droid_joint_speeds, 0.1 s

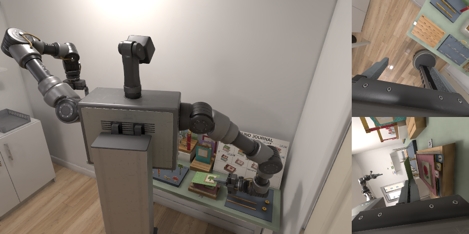R joints 9 62 -85 67 39 67 -37, 288 -393 890, 33 93 -16, -5 -15 -99, 3. L joints -24 133 24 117 -65 31 142, 425 436 1292, 0 0 -100, 0 -100 0, 110. Torso joints 917. Base. Camera -719 -216 1797, 89 6 -45, 8 -100 3

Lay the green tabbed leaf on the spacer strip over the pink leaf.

[-0.02, -0.05, 0.03, -0.07, 0.00, 0.03, 0.00, 1.00, 0.00, 0.00, 0.00, 0.00, 0.00, 0.00, 0.00, 0.00, 0.000, 0.000, 0.000, 0.00]
